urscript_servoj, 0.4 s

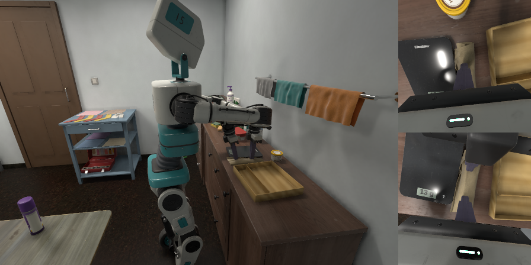R joints 82 8 -107 105 -117 79 -69, 393 14 39, 26 -4 -97, -14 -99 0, 0. L joints 74 6 -90 69 -104 83 56, 495 -2 33, 0 1 -100, -14 -99 -1, 0. Torso joints 396. Base. Camera -86 -929 588, 24 91 -35, 97 -26 -2
servoj([1.4398, 0.1334, -1.8749, 1.8245, -2.0391, 1.3840, -1.2028]) # right
rq_move(255) # right
servoj([1.2950, 0.1083, -1.5786, 1.2112, -1.8171, 1.4465, 0.9841]) # left
rq_move(255) # left
set_torso([0.396])
set_base([0.000, 0.000, 0.0000])

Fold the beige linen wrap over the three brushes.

servoj([1.4314, 0.1427, -1.8864, 1.8299, -2.0546, 1.3734, -1.1989]) # right
servoj([1.2865, 0.0946, -1.5837, 1.1911, -1.8221, 1.4384, 0.9801]) # left
set_base([0.000, 0.000, -0.0003])
